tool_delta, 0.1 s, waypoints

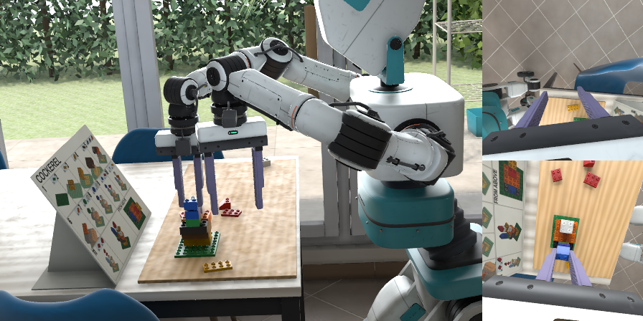R -159 594 1579, -1 100 0, 100 1 -7, 31. L -45 513 1326, 0 100 0, -99 0 -17, 76. Base. Camera 733, -2 30 95, 100 7 0

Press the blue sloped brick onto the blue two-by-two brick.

R500500508499501499469 L500501500500500500500 B500500500
